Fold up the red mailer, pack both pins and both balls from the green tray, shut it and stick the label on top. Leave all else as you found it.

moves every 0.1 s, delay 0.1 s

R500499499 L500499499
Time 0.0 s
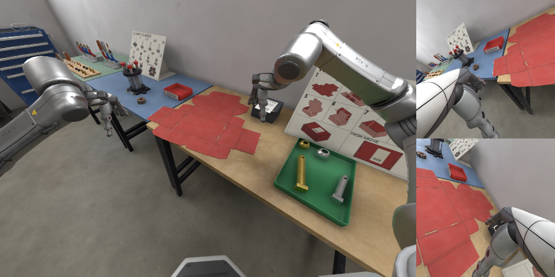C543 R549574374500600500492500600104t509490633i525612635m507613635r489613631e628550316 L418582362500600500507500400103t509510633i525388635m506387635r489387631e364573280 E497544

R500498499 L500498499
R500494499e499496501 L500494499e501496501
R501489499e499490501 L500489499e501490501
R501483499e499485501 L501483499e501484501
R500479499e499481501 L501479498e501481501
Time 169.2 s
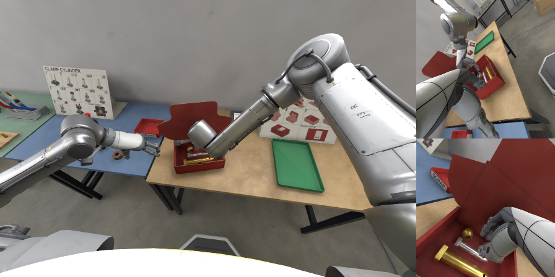C549 R490638361500600502480498598022t515532634i526570635m507570635r489544569e565532333 L435627336496598517403500475103t509510633i525389635m507387635r489457571e359587256 E506550

R510496498505483496500r500500502
R510496499505482496500
R510496498505482496500
R510496498505483496500e513496499
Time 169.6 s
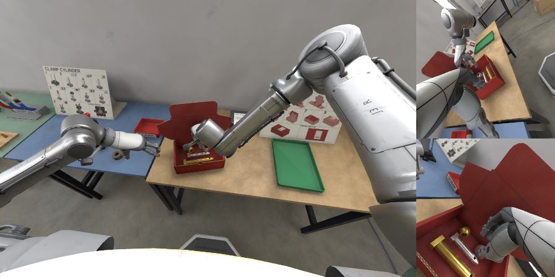C549 R494636361505599510456493589023t515531634i526570635m507570635r489544571e571530332 L435627336496599517403500475103t509510633i525389635m507387635r489457571e359586256 E506550

R510496498505483497500e513495498
R511496499505483497500
R511497498505482496500
R511496499505482496500
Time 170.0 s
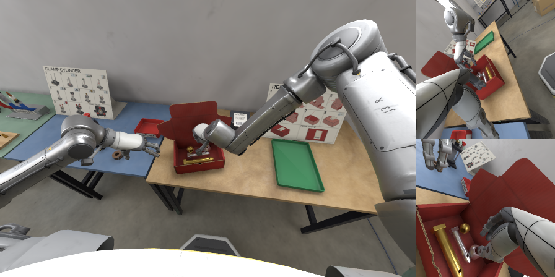C549 R498635361507598519434490575023t515531634i526570635m507570635r489544571e577528331 L435627336496598517403500475103t509510633i525389635m507387635r489457571e359586256 E506550

R510496498505483497500
R510496498505483497500e515497497
R511496498505483496500
R511496498505483496500
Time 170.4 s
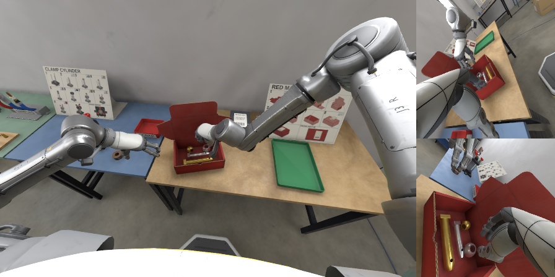C549 R501634361506595529417489555023t515531634i526570635m507570635r489544571e583527330 L435627336496598517403500475103t509510633i525389635m507387635r489457571e359587255 E506550

R511496499504483496500
R511496499504482496500
R511497498505482497500
R511497498505483497500
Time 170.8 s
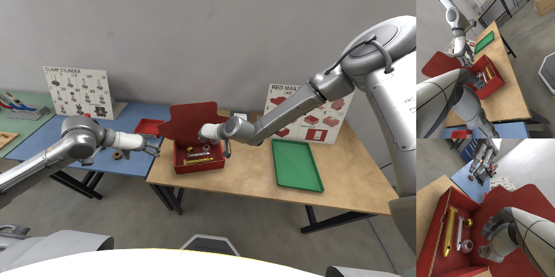C549 R506632361503593537405491531023t515531634i526570635m507570635r489544571e592528328 L435627336496598517403500475103t509510633i525389635m507387635r489457571e359587255 E506550

R511496499505483497500
R510495499505483496500
R511497498505482496500
R511497498505482496500
